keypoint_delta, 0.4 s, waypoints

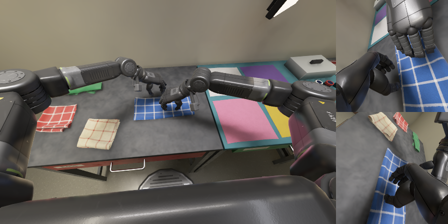R 16 514 358, 1 100 9, -100 0 9, 39, tips 15 20 124, 21 74 126, 4 74 125, -13 74 122, -27 76 110. L -59 511 460, 3 100 7, -93 6 -35, 38, tips 15 -20 124, 21 -74 125, 4 -74 126, -13 -74 122, -28 -76 109. Base. Head -5 56. Camera 1411, 0 84 55, 100 0 0

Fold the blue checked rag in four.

R474519491494502515485499492t500500500i500500500m500500500r500500500l500500500 L543522489495498516493502485t500500500i500500500m500500500r500500500l500500500 B500500500 E501500
